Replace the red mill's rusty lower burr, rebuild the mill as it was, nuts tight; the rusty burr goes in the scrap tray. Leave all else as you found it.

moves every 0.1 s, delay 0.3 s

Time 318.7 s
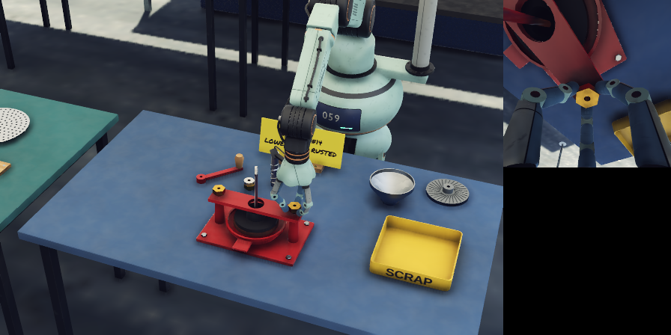C535 R533789617500600500598500519027t500479646i519510646m481510646e555685690

R501499500500468500500
R500499500500489500500
hold
hold
Ri485492493m514491493
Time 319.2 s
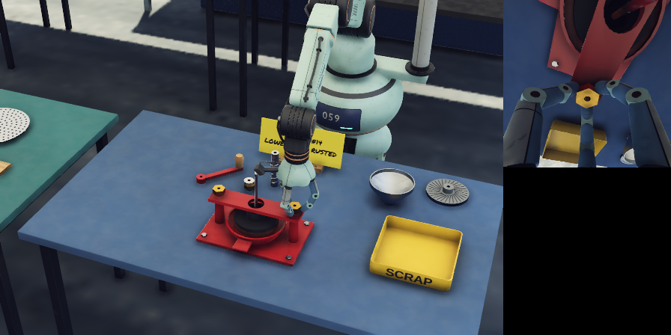C535 R533789617500600500549500587027t500479646i519510646m481510646e555685689

hold
R501498500
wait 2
R501498500500502500500t500506498i492496497m507496497
R501498500500505500500t500499500i499500500m501500500
R501498500500514500500t500498500i502501500m498501500
R500499500500525500500t500496500i503502500m496502500
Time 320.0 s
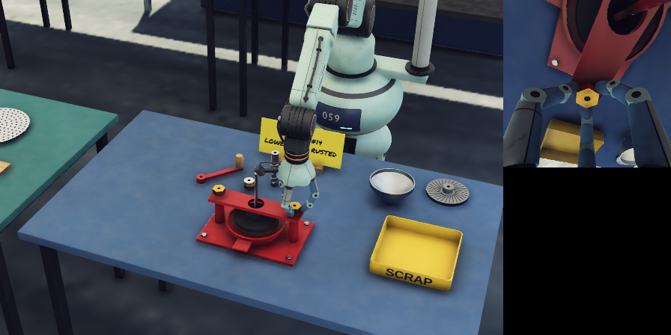C535 R533789617500600500547500588027t500479646i519510646m481510646e555685689

R500499500500538500500t500494500i504504499m494503500
R500500500500548500500i504505499m494503500
R500500500500553501500t500496500i503503500
R500501500500554501500
R500500500500555500500
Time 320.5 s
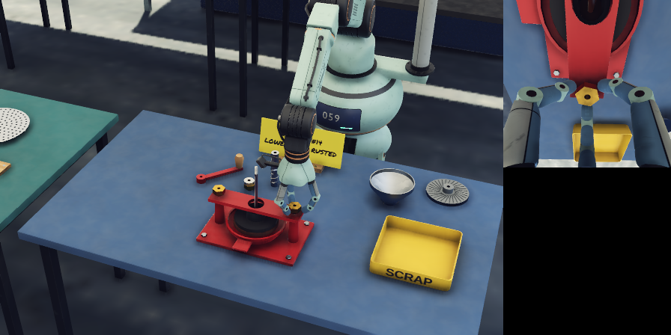C535 R533789617500600500582500558038t500473646i524513646m477513646e555685690

R500500500500554500500
R500500500500554500500
R500500500500553500500
R500500500500553500500
R500500500500553500500
